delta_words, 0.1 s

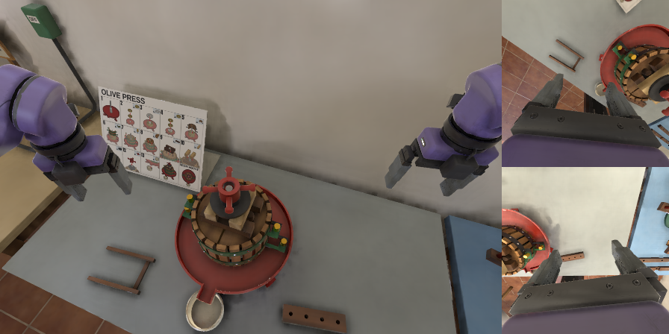R 328 389 264, 1 100 1, 98 -1 -18, 94. L -296 408 263, 1 100 -2, 99 -1 17, 80. Base. Head 0 52. Camera 755, 0 79 62, 100 0 0

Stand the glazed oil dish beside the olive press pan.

R right 0 L left 32 up 15 away 3 tipaway 1 open 14 B500500500 E500499
